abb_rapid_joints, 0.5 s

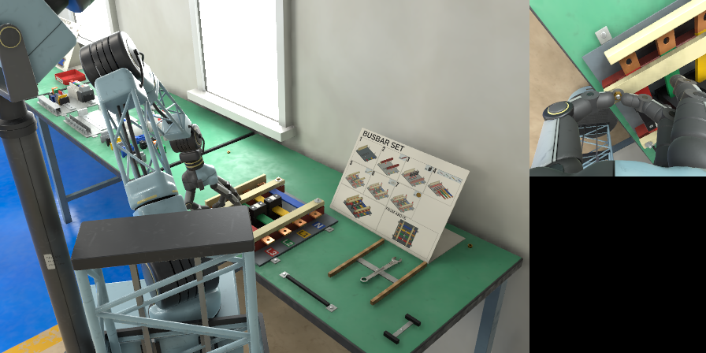R joints -23 40 -31 112 14 33 73, 675 -73 69, 1 -20 -98, 5 -98 20, 9, tips 0 -17 158, 30 95 176, 0 15 161, -30 95 177. Torso joints 480. Base. Camera -882 -93 1066, 86 -9 -49, -13 -99 -4
MoveAbsJ [-23.0,39.6,-31.5,111.5,14.2,33.0,72.9], vmax, fine, tool0;
g_MoveTo 8.7;
Set_thumb [0.0,-16.9,158.0];
Set_index [30.3,94.6,176.2];
Set_middle [0.0,15.0,161.0];
Set_ring [-30.3,94.5,176.7];
Set_torso [480.4];
Set_base [0.0,0.0,0.0];

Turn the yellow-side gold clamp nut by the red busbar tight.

MoveAbsJ [-22.8,39.2,-31.4,111.4,13.8,33.3,72.1], vmax, fine, tool0;
g_MoveTo 16.4;
Set_thumb [0.0,-20.7,157.8];
Set_index [30.3,95.2,176.3];
Set_middle [0.0,19.3,161.0];
Set_ring [-30.3,94.7,176.6];
Set_base [0.1,0.0,0.0];
